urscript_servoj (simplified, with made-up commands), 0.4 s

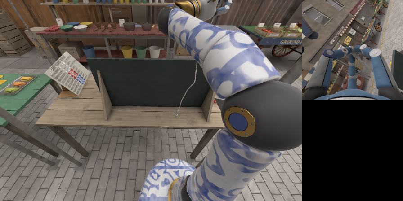R joints 34 6 53 84 76 -73 90, 571 -106 734, 57 -80 17, 10 -13 -99, 11, tips 0 -11 145, 13 5 146, -15 6 146. Torso joints 568. Base. Head 0 46. Camera 21 152 774, 70 0 -72, 0 -100 0
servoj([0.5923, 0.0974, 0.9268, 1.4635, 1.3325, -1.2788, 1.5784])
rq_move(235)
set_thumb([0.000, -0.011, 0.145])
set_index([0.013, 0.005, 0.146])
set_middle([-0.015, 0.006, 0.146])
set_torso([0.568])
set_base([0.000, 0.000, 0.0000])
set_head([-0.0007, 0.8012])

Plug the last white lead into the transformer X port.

servoj([0.5926, 0.0969, 0.9268, 1.4632, 1.3334, -1.2780, 1.5780])
rq_move(255)
set_thumb([0.000, -0.010, 0.144])
set_index([0.008, 0.004, 0.144])
set_middle([-0.009, 0.005, 0.144])
set_base([-0.026, -0.020, 0.0836])
set_head([-0.0027, 0.8003])
